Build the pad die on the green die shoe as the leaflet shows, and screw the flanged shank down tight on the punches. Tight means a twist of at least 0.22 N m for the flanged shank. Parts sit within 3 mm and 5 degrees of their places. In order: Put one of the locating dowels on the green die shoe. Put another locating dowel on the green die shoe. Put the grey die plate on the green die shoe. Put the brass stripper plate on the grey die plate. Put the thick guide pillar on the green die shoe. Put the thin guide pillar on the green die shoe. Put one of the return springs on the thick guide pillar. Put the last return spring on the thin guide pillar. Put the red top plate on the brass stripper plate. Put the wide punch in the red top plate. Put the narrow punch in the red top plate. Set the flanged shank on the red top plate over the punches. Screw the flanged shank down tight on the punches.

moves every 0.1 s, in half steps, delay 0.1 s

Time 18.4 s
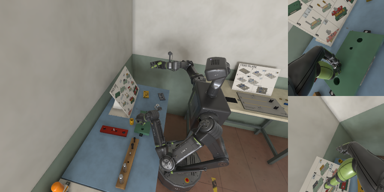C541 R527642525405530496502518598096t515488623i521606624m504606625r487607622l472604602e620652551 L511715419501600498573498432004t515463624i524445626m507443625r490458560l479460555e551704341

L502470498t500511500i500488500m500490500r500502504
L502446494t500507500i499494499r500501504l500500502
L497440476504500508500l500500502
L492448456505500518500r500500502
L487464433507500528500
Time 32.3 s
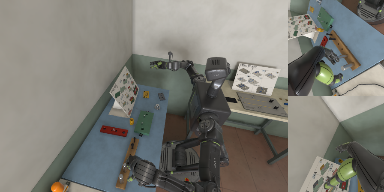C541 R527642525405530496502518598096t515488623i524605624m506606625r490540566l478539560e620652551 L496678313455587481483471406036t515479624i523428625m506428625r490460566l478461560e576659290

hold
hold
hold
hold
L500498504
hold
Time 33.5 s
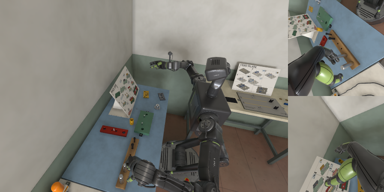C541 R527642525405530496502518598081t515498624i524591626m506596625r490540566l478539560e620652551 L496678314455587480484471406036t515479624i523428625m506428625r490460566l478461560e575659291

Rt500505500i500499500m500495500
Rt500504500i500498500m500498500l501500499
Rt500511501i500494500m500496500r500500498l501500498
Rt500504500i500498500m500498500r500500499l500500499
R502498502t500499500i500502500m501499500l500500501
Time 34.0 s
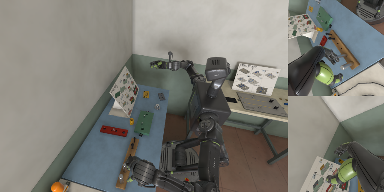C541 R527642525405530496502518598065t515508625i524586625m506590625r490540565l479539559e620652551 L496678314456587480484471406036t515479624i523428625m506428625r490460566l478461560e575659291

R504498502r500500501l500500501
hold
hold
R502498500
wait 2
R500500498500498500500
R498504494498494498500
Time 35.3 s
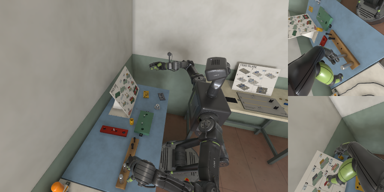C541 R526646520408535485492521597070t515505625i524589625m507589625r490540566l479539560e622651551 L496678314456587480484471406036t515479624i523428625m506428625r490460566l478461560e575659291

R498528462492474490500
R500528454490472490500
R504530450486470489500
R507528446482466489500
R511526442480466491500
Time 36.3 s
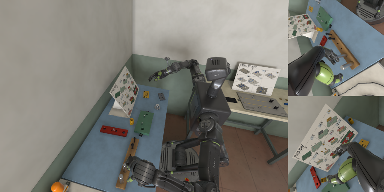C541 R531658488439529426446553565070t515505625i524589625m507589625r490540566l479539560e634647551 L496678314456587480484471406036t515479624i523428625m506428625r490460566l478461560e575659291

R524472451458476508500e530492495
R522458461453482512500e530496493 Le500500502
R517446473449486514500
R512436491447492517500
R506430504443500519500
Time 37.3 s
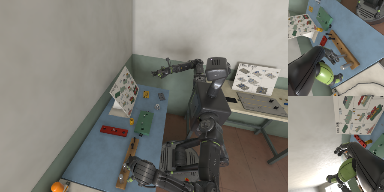C541 R534626480457441432421561498070t515505625i524589625m507589625r490540566l479539560e640646549 L496678314455587480484471406036t515479624i523428625m506428625r490460566l478461560e575659291

R457472564450526498500e466512506
R455492572454532492500
R452514574457534484500
R455534572461536476500
R457552570467538468500e468500502 Le500500498
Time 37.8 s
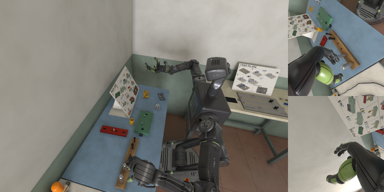C541 R520621502440422482422562491070t515505625i524589625m507589625r490540566l479539560e629650551 L496678314455587480484471406036t515479624i523428625m506428625r490460566l478461560e575659291

R463570562474536463500e466494502 Le500500498
R471582553478534457500e466498500
R480594545482532449500e466500502
R490602536489528445500e466494500 Le502496498
R505604524493524442500e468494496
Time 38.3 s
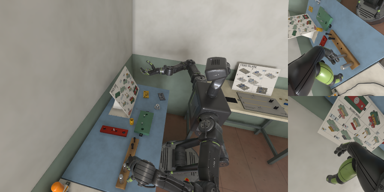C541 R510644519414452520451587498070t515505625i524589625m507589625r490540566l479539560e621649551 L496678314456587480484471406036t515479624i523428625m506428625r490460566l478461560e576659290

R517602515495520440500e468496496
R528598507497514438500e470492497
R538592502501510436500e470488497 Le502494498
R546586496503506436500e470490497
R554576493503502438500e472490495
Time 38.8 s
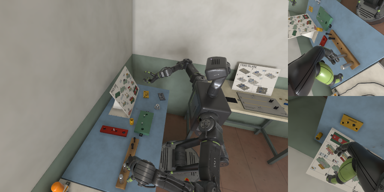C541 R516674522406507534507600501070t515505625i524589625m507589625r490540566l479539560e613647551 L496678314456587480484471406036t515479624i523428625m506428625r490460566l478461560e576658290

R561562491503500440500e474486495
R563552489503496442500e476486495 Le498508502
R565542489503494444500e478488495
R563534489503494446500e476488495
R561524489500492450500e480490495
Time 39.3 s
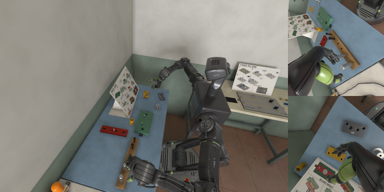C541 R534692518422554532559581505070t515505625i524589625m507589625r490540566l479539560e607643550 L496678314455587481484471406036t515479624i523428625m506428625r490460566l478461560e575659291

R559516491500490454500e484490495
R554510493500490458500e488490497
R548506492500492462500e484490495
R544500492500492468500e484492493
R538498494499492472500e492490498
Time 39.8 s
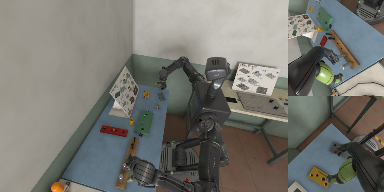C541 R548696516446580527584553512070t515505625i524589625m507589625r490540566l479539560e604641549 L496678314455587480484471406036t515479624i523428625m506428625r490460566l478461560e575659291

R532498498499494476500e490494496
R526496497501494480500e490498498
R522496499501496484500e490496496
R516496499498498490500
R508498500498498494500
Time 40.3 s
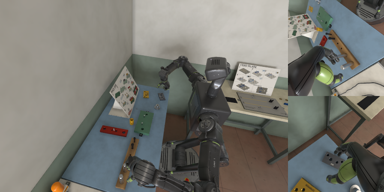C541 R557696514462590524592534518070t515505625i524589625m507589625r490540566l479539560e602640548 L496678314456587480484471406036t515479624i523428625m506428625r490460566l478461560e575659290

hold
hold
hold
R504510500496500494500t500503500i500499500m500498500
R506524500493500488500t500507500i500496500m499496500r500500498l500500498
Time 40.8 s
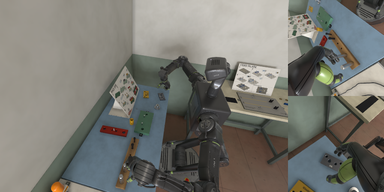C541 R558696514465591523593532518070t515505625i524589625m507589625r490540566l479539560e602640548 L496678314456587480484471406036t515479624i523428625m506428625r490460566l478461560e575659291

R504538502487500481500t500502500i500498500m500499500r500501500l500499500
R504546502483500477500t500499500r500500501
R506552502483498475500i500501500m500501500r500500501l500500501
R506554502483498473500
R504552500483498473500
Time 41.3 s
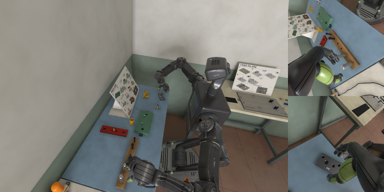C541 R559707514482598511597516516066t515507625i524587625m507588625r490540566l478539560e599644547 L496678314456587481484471406036t515479624i523428625m506428625r490460566l478461560e575659291

R504548500485500477500
R504546502491500486500e484512495
R504540502e488508495
R504522500
hold
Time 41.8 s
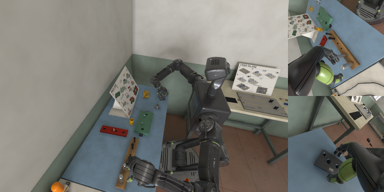C541 R561722514500600501599500516066t515506625i524587625m506588625r490540566l478539560e593649545 L496678314456587480484471406036t515479624i523428625m506428625r490460566l478461560e575659291

hold
hold
Rt500504500i500495500m500495500
hold
Rt500504500i500495500m500495500
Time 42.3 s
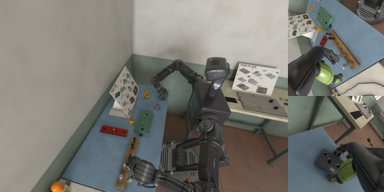C541 R561722513499600501599501516060t515509625i524584625m506584625r490540566l478539560e593648545 L496678314456587480484471406036t515479624i523428625m506428625r490460566l478461560e575659291

Rt500504500i500495500m500495500
Rt500504500i500495500m500495500
R502500502t500504500i500495500m500495500
Rt500504500i500498500m500498500
Rt501516498i499493499m500493498r500500498l501500498
Rt502527495i499487498m500488496r500500497
Rt502530494i499485498m500486496l501501497
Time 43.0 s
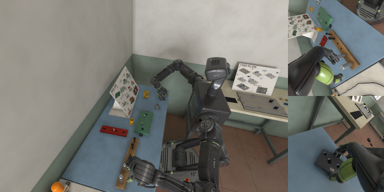C541 R561722514499600501599501516052t515513625i524579625m506579625r490540565l479539559e593649545 L496678314456587480484471406036t515479624i523428625m506428625r490460566l478461560e575659291

R502494500t503531493i499483497m500484496r500500497
R498472496r500500497l501500498
R496452490498502500500m499484496r500500497l500500498
R495454484500512500500r500500497l500500498
R493468480500526500500
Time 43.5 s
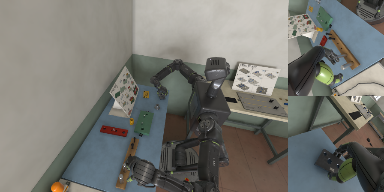C541 R560717513499600500599501515050t515514625i524579625m507579625r490540561l479540555e593647546 L496678314456587480484471406036t515479624i523428625m506428625r490460566l478461560e575659291

R489478477500534500500r500501497l500501498
R487484477500536500500
R487488473500536500500
R485488469500538502500r499501498l500501498e494494498
R485488469498538502500e492492496
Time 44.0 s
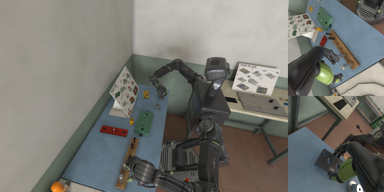C541 R556712505500600501598500481050t515514625i524579625m506579625r490541558l479541553e590646544 L496678314456587480484471406036t515479624i523428625m506428625r490460566l478461560e576659290

R485488469498536500500
R485488469500536500500r500502499
R485486469500538500500
R487486469500538500500
R487488469500536502500
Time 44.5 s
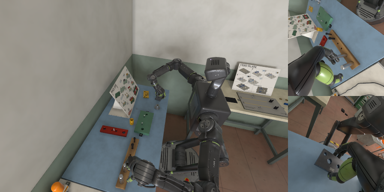C541 R552710496500600501585500448050t515513625i524579625m506579625r490543556l478542551e589646544 L496678314456587480484471406036t515479624i523428625m506428625r490460566l478461560e575659290

R485488469498536502500
R485486471498536500500
R485486471500538500500e502490500
R485488469500538502500
R488488467498536502500
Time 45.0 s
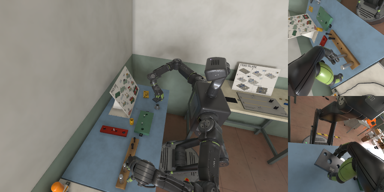C541 R547708488500600501562501421050t515513625i524579625m506579625r490543556l478542551e590645544 L496678314456587480484471406036t515479624i523428625m506428625r490460566l478461560e575659290

R487488469498536500500
R485488471500536500500
R485488471500536502500
R485488469500538502500
R487488469500538500500e502490500
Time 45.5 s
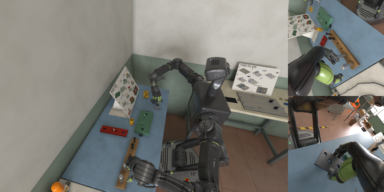C541 R542706479500600500531500405050t516513625i524579625m506579625r490543556l478542551e591644545 L496678314456587480484471406036t515479624i523428625m506428625r490460566l478461560e575659290

R485488469498536500500e498488498
R487490471498534502500
R493492484500522502500
R500494496
hold
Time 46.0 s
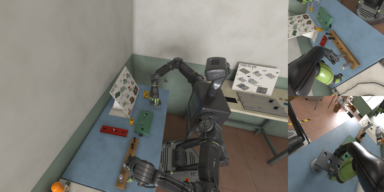C541 R539704473500600500504500400050t516514625i524579625m506579625r490543556l478542551e591643544 L496678314456587480484471406036t515479624i523428625m506428625r490460566l478461560e576659290

hold
R495494488500516500500
R489490473500532500500
R487488469500536500500
R485490469498536500500t501531492
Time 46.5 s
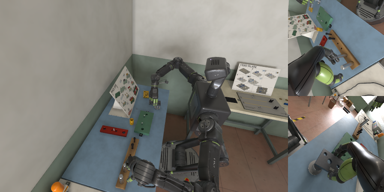C541 R537704469500600500489500401050t516513625i524579625m506579625r490543556l478542551e590641544 L496678314456587480484471406036t515479624i523428625m506428625r490460566l478461560e576659290

R485490469498538502500e490474492
R487490469500538502500e485470487
R485488469500536500500e481470485
R485490469500536500500e477472483
R485492471500538500500e475474481
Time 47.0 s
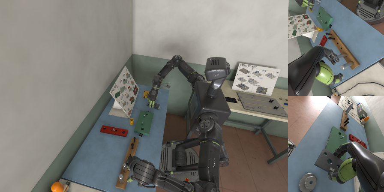C541 R532702460500600500455500411050t515514624i524579625m506579625r490543556l478542551e585634540 L496678314456587480484471406036t515479624i523428625m506428625r490460566l478461560e575659290

R485490469498538500500e471474475
R487492469498538500500
R487492469500538500500
R487492471500538500500
R487492471500538500500
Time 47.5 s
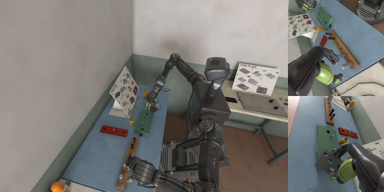C541 R528701451500600500427500432050t515514624i524579625m506579625r490543556l478542551e576630533 L496678313456587480484471406036t515479624i523428625m506428625r490460566l478461560e575659290

R485492469500538502500
R485492469500538502500
R485492469500538500500
R485492471500538500500
R485492471498538500500
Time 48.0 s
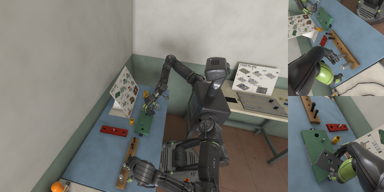C541 R523701443500600500408500462050t515514624i524579625m506579625r490543556l478542551e565630523 L496678314456587480484471406036t515479624i523428625m506428625r490460566l478461560e575659290

R487492471498536500500t503531493e461494444
R487492469500536500500e461490438
R485492471502538500500e463490438
R487492473500538500500e467496438
R489492475500536502500e471498441
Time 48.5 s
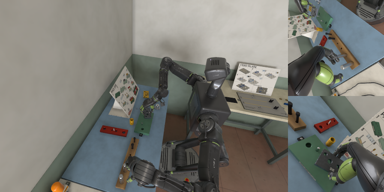C541 R519700434500600500400500497050t515514624i524579625m506579625r490543556l478542551e555629507 L496678313456587480484471406036t515479624i523428625m506428625r490460566l478461560e576659290

R493496480500536502500e475500445
R493502484500532500500e478504449
R493520486500518500500e482514461
R495534486500506500500e485520473
R498524492
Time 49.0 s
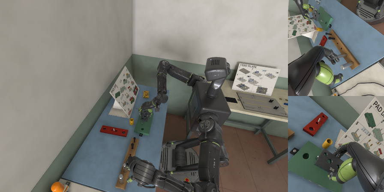C541 R516702429499600500403499522050t515514624i524579625m506579625r490543556l478542551e550630497 L496678313456587480484471406036t515479624i523428625m506428625r490460566l478461560e576658290

hold
hold
hold
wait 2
R502504502498500500500
R504512502496500500500
